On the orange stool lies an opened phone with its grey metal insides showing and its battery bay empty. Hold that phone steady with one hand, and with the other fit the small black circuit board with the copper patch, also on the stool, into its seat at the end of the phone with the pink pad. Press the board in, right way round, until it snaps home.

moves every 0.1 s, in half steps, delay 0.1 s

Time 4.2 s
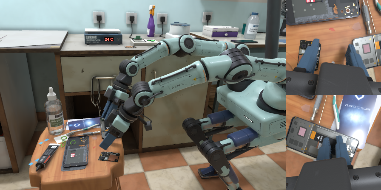C524 R465619447462586466431498572013e549551506 L471621408446584507512500599055e573548415

hold
L507498476499498497500
L511494453499496497500
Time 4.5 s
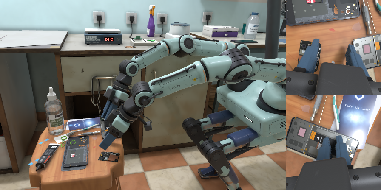C524 R465619447462586465431498572013e549551506 L470621408446584507512500599055e573548415

L517498431499496495500
L517502431499496495500
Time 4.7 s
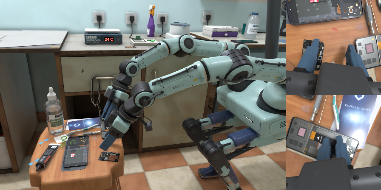C524 R465619447462586465431498572013e549551506 L471620405447584506511500599055e573549414

L511506449
L507504472
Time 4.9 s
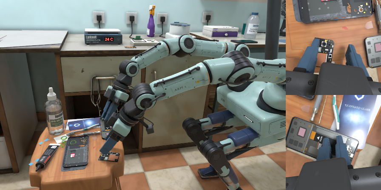C524 R465619447462586465431498572013e549551506 L472620401447585505510500599055e574550412

hold
hold
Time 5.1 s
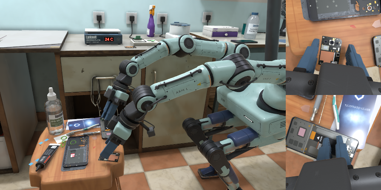C524 R465619447462586465431498572013e549551506 L473621396449586505510500600055e574552411

hold
hold
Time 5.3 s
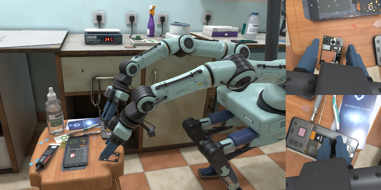C524 R465619447462586465431498572013e549551506 L473621396449586505510500600055e574552411

R499510502 L498508499501498498500
R499520502 L498516499
R499524502 L497522501
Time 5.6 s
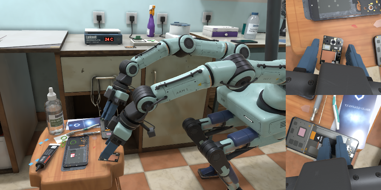C524 R465619447462586465431498572013e549551506 L473621396449586505509500600055e574552411

R500522500 L500522500
R500516500 L500516500
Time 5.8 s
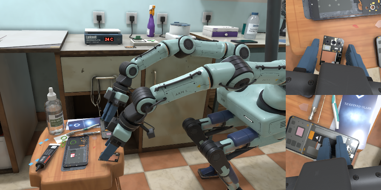C524 R465622447462586465431498572013e549552506 L473622396449586505509500600055e573554412

R500514500 L500512500
hold
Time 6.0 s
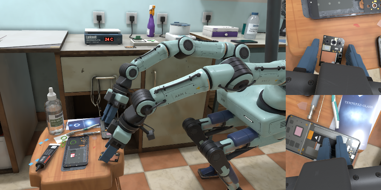C524 R465623447462586465431498572013e549553506 L473624396449586505509500600055e573555412

L500504500
hold
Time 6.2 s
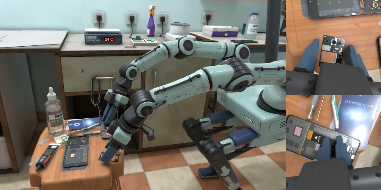C524 R465623447461585465431498572013e549553506 L473625396449586505509500600055e573555412

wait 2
L500502500500500500485
hold
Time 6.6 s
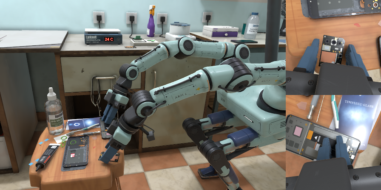C524 R465623447461585465431498572013e549553506 L473625396449586505509500600055e573555412

hold
hold
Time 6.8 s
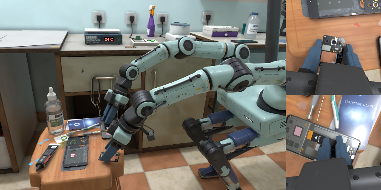C524 R465623447461585465431498572013e549553506 L473625396449586505509500600045e573555412

R500508500 L499500502500502500500
R500510500 L503492511500510500492
L505484524500522500500
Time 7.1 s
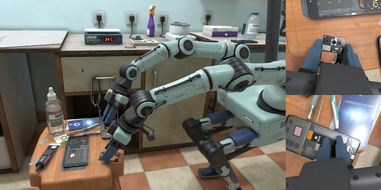C524 R465623447461585465431498572013e549553506 L473625396449586505509500600045e573555412

L511482541500538500500
L514490552500550500500
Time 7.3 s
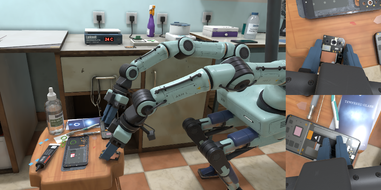C524 R465623447461585465431498572013e549553506 L474623398449586508516500599045e574554411

L515504555502554501500
L513514546502550501500
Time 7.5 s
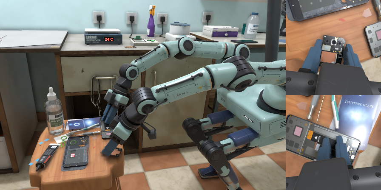C524 R465623447461585465431498572013e549554506 L475622402451586515530500596045e574553410

L508516530502534501500
L504512516500518500500
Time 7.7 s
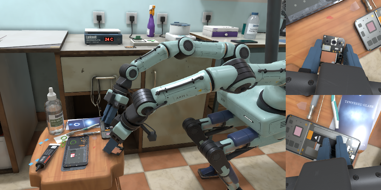C524 R465623447461585465431498572013e549554506 L476624406453586522543500590045e574555409

hold
hold
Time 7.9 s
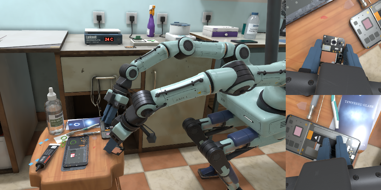C524 R465623447461585465431498572013e549553506 L476625407454586524547500588045e574556409

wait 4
L498502499
hold
L498504499
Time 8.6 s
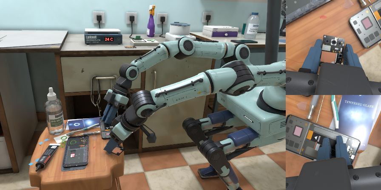C524 R465623447461585465431498572013e549554506 L477625407455586524547500588045e574557410

hold
hold
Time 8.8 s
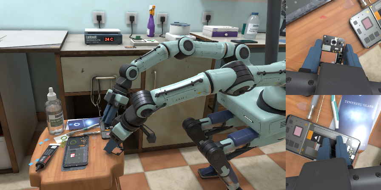C524 R465623447461585465431498572013e549554506 L476625407455586524547500588045e574557410

L500504500500500500530
hold
hold
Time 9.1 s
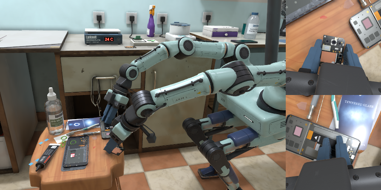C524 R464623447461585465431498572013e549554506 L476625407455586524547500588045e574557410

hold
hold
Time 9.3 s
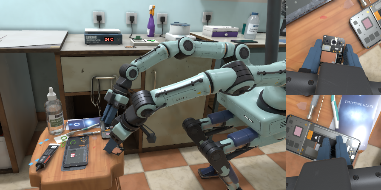C524 R464623447461585465431498572013e549554506 L476625407455586524547500588047e574557410

hold
L498502503
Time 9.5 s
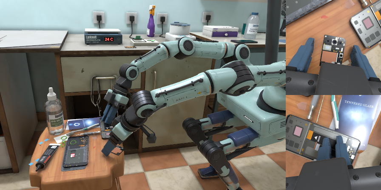C524 R464623447461585465431498572013e549554506 L476625407455586524547500588074e574557410

L499494502500490500500
L499486502502476501500
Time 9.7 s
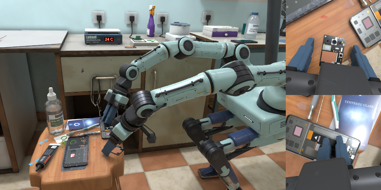C524 R464623447461585465431498572013e549554506 L477625407455586524547500588075e574557410

L498482499501456503500
L501486498501436503500
